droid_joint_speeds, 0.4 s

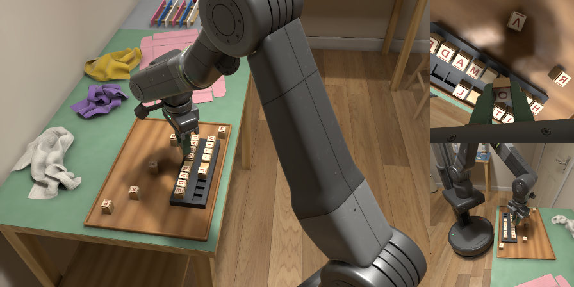R joints -10 42 81 0 56 -74, 588 29 884, 0 0 -100, 99 -10 0, 21. Torso joints 415. Base. Camera -50 338 1552, 61 -39 -69, -58 -82 -5

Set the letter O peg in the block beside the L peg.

[-0.10, -0.26, 0.55, 0.00, -0.30, -1.64, 1.00, 0.000, 0.000, 0.000, 0.000]
